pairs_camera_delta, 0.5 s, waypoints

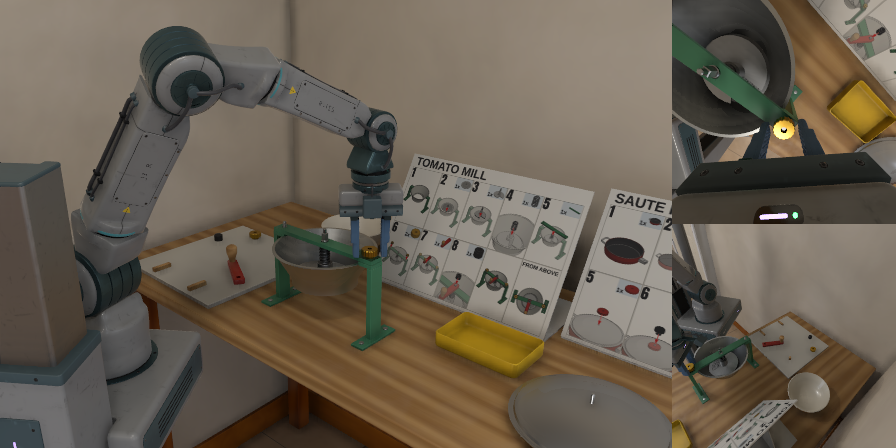R 62 47 1194, 1 93 37, 100 -2 3, 40. Camera 656, 0 -93 -36

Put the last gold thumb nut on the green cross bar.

position x=-1 y=-18 z=-6 rotation rx=+0.0 ry=-0.2 rz=-0.1 grip=+4
